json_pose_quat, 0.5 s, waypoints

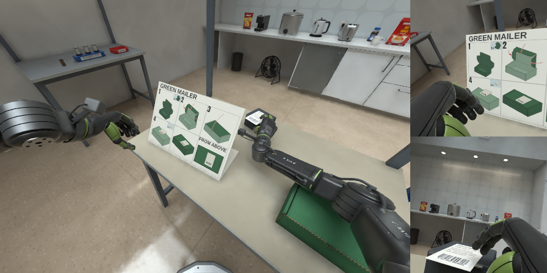R 708 -271 81, 83 -4 -55, 43 -58 69, 44, tips 15 17 124, 24 76 125, 6 76 125, -10 40 66, -21 39 60. L 440 220 234, 15 -37 -92, -99 -13 -11, 42, tips 15 -18 124, 21 -75 125, 4 -75 125, -13 -76 121, -27 -78 110. Base. Head 0 43. Camera 105 1 556, 73 0 -68, 0 -100 0
{"right": {"position": [0.708, -0.271, 0.081], "rotation": [0.232, 0.788, 0.395, 0.412], "gripper": 0.044, "thumb": [0.015, 0.017, 0.124], "index": [0.024, 0.076, 0.125], "middle": [0.006, 0.076, 0.125], "ring": [-0.010, 0.040, 0.066], "little": [-0.021, 0.039, 0.060]}, "left": {"position": [0.440, 0.220, 0.234], "rotation": [0.091, 0.727, -0.655, 0.183], "gripper": 0.042, "thumb": [0.015, -0.018, 0.124], "index": [0.021, -0.075, 0.125], "middle": [0.004, -0.075, 0.125], "ring": [-0.013, -0.076, 0.121], "little": [-0.027, -0.078, 0.110]}, "base": [0.000, 0.000, 0.000], "head": [-0.001, 0.749]}

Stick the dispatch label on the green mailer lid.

{"right": {"position": [0.739, -0.253, 0.076], "index": [0.024, 0.076, 0.126], "middle": [0.006, 0.077, 0.125], "ring": [-0.010, 0.040, 0.065]}, "left": {"rotation": [0.091, 0.728, -0.655, 0.183], "ring": [-0.013, -0.075, 0.122]}, "head": [0.000, 0.749]}
